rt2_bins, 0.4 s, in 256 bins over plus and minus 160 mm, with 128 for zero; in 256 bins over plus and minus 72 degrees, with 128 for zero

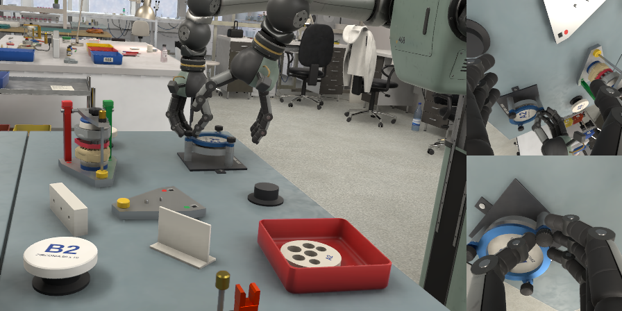R 662 -32 945, 0 -1 -100, 88 -48 1, 18, tips 0 -18 145, 23 10 145, 0 18 147, -23 9 144. L 603 232 1035, 37 -22 -91, 93 2 37, 112, tips 0 66 145, 23 -64 147, 0 -64 147, -23 -64 146. Base. Camera 737 1217 1241, -14 -95 -27, -99 13 8

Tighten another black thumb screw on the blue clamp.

0 128 128 129 129 128 171 204 128 124 128 128 132 128 128 131 127 128 132 128 128 128 128 128 128 128 28 128 128 128 128 128 128 128 128 128 128 128 128 128 128 128
